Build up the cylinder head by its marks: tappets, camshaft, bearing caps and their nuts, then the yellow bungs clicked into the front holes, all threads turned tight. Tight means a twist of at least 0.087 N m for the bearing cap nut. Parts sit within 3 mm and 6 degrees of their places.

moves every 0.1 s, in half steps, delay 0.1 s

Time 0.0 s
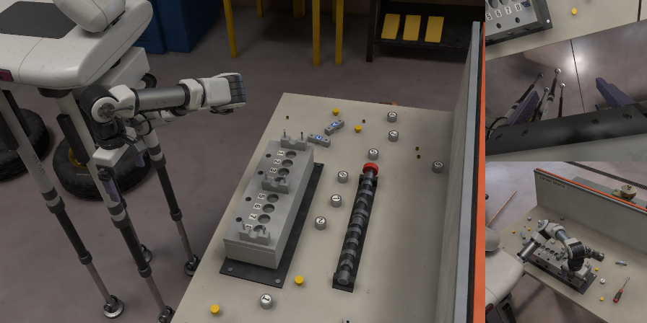C543 R407707461500600499465500406110e469686515

hold
B501502500
B505506500
B509513500
B514520500
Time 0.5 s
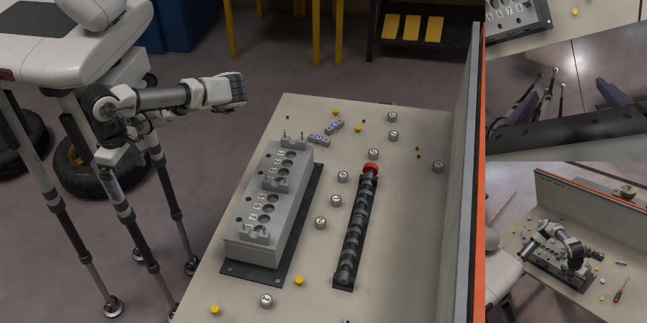C543 R408707462500600500465500406110e470686516

B518526499
B522531499
B524535499
B526538500
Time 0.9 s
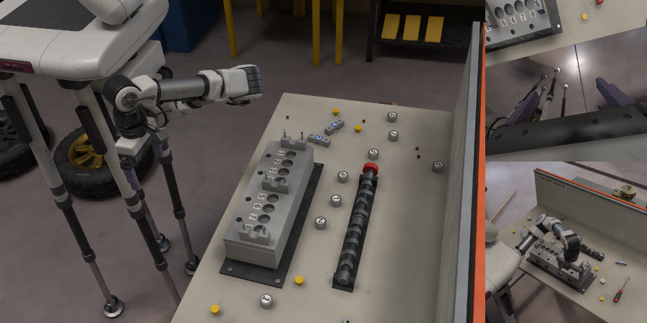C543 R420707470500600500465500406110e481686523

B528540500
B529541499
B529541499
B528540499
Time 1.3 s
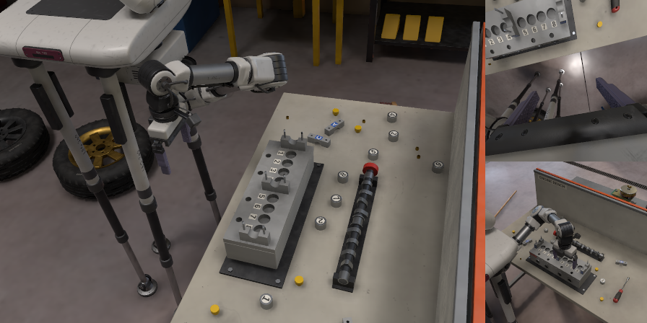C543 R437707482500600499464500407110e497686535

B526538500
B524534500
B521530500
B518525499
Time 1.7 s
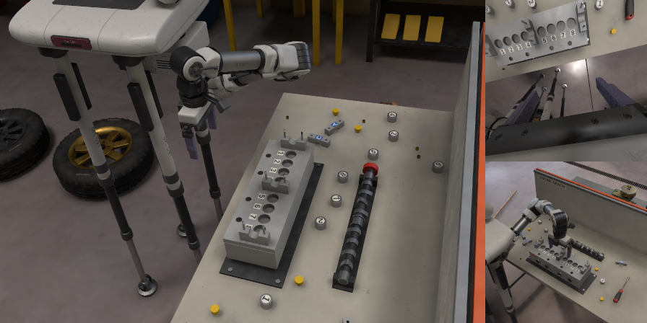C543 R453707493500600499464499407110e514686546

B514520499
B510513500
B505507500
hold
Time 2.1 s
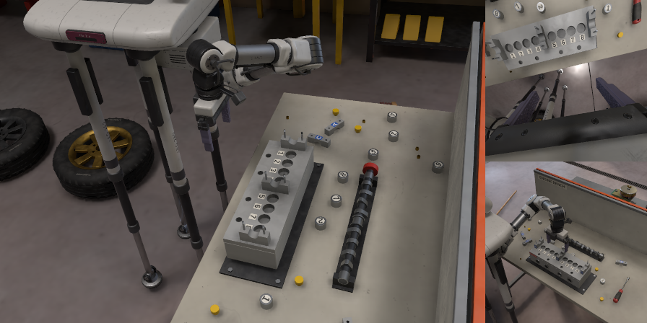C543 R461707498500600499464499407110e523686552

hold
hold
hold
R503502501500500500460
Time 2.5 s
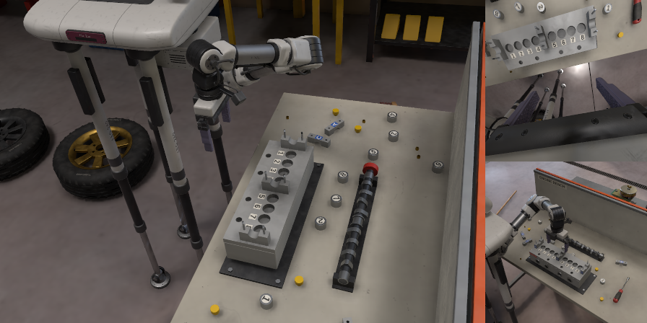C543 R460707498500600499464500407110e523686552

R513508506500502500460
R529518512500504500460
R553534522500508500500e535512556
R570546530500510500500e542514578
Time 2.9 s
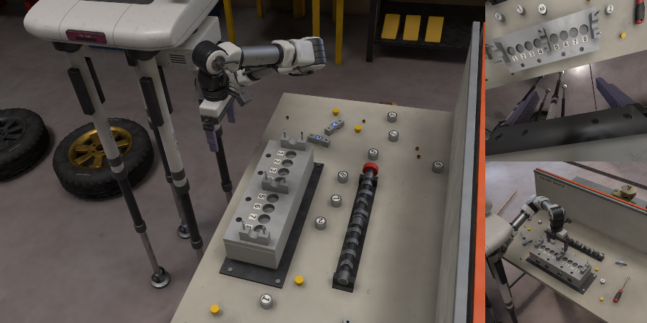C543 R463709499500600499463499407110e526688554

R581552535500512500460e544518591
R587556536500514500471e541528590
R589556536500514500500e533522596
R588556535501512502500e528528592
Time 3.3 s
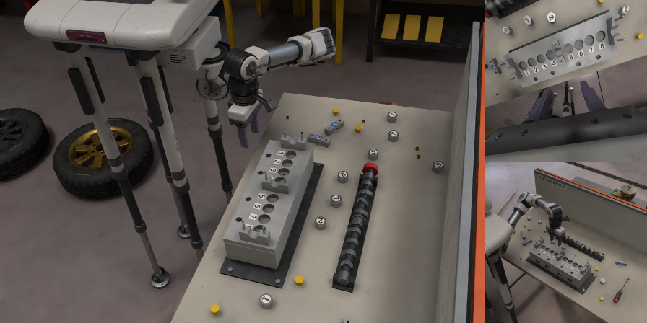C543 R480720506500600499455499411055e534692573

R588556535500512500500e519522593
R588556535500514500500e514524589
R589556536502514499500e504512589
R589558536502512499500e503522580
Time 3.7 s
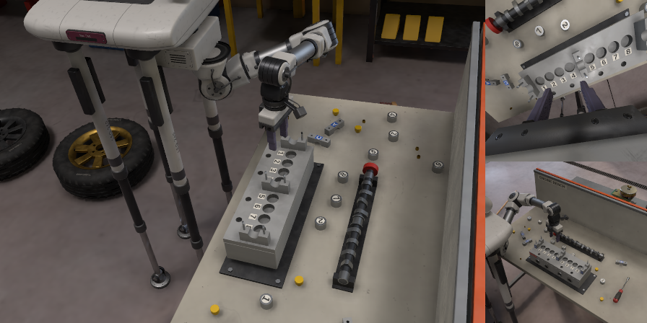C543 R501734515499600500445499417054e539698593

R589556536500512500500e498520576
R588556535500514500500e496516573
R588556535499514498500e496526563
R589556536499514498500
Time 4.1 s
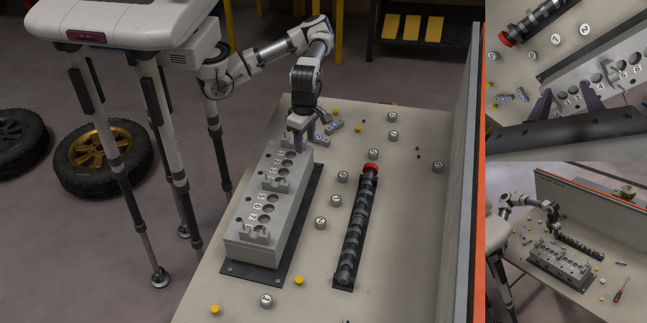C543 R518744522499600500438499421054e538702610

R589556536500512500500
R589556536502512499500
R582564532502514499500
R569574528499514498500
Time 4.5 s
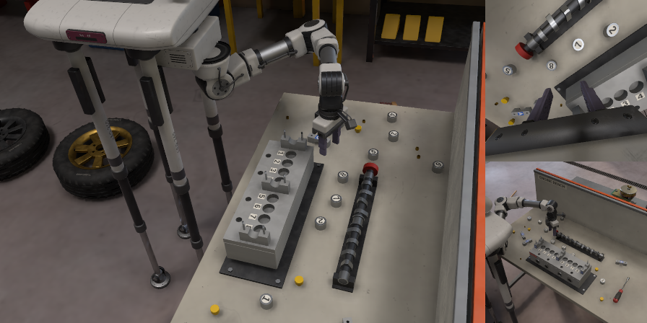C543 R540758531500600500430500429054e537711620

R544588519499512498500
R520594508500512500500
R504580499502508499500
R502556499501504497500
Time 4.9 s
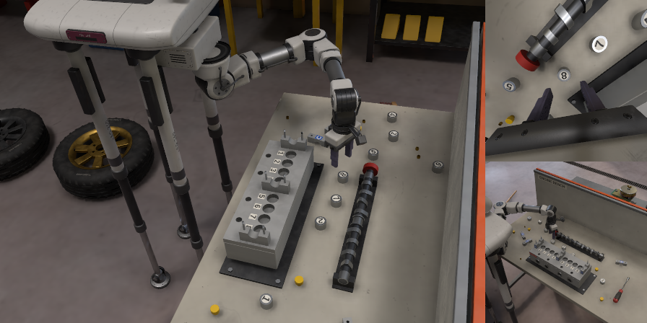C543 R548775534499600500424499435054e537722625

R499530498499502498500
R500514500
hold
hold
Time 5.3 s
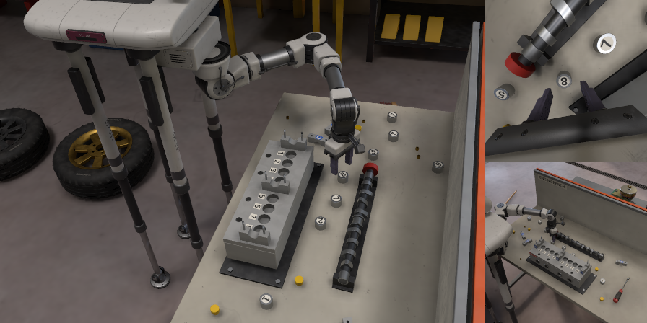C543 R548783534500600500423500437054e537726625

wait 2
R502510499
R504522499
R506530498
R506530498
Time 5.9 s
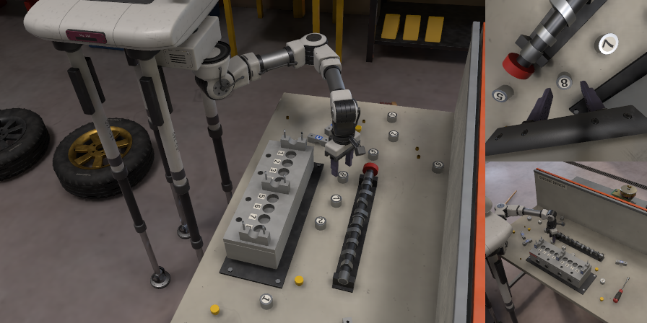C543 R548785534500600500423500437054e537727625

R504528499
R503522498
R502512499
hold
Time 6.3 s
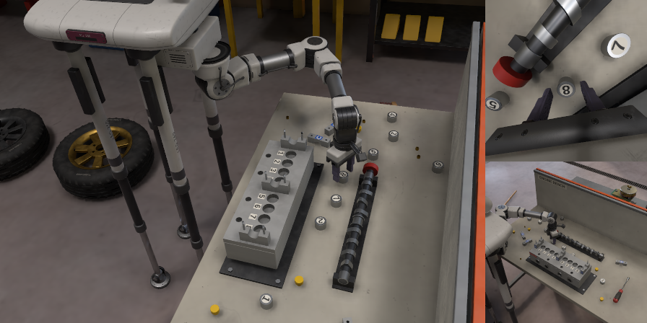C543 R549791534500600500423500437054e537730624

hold
hold
R498500501500500500468
hold
R500500500
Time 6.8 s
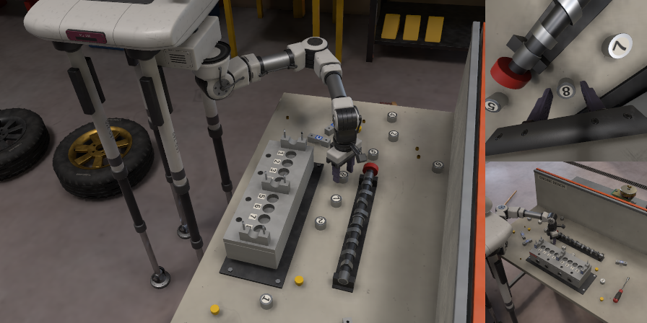C543 R549792534500600500423500437054e537730624

hold
hold
hold
hold
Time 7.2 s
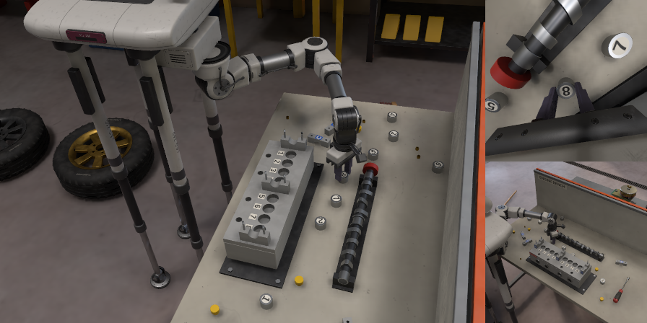C543 R549792534500600500423500437033e537730624

hold
R500490500
R500476500
R489458491500506500500
R471444471500512500500
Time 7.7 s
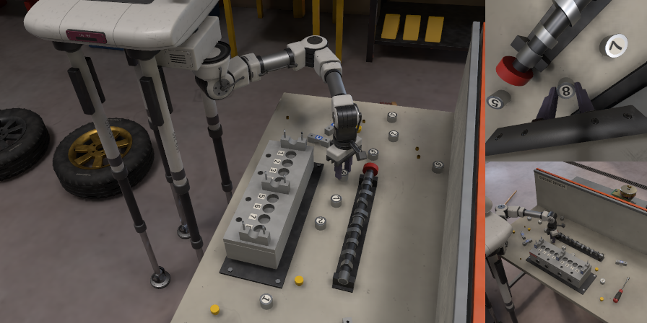C543 R549789534500600500423500437033e537729624

R456434455500518500500
R446434447500520500500
R442432445500520500500
R441432444501520502500
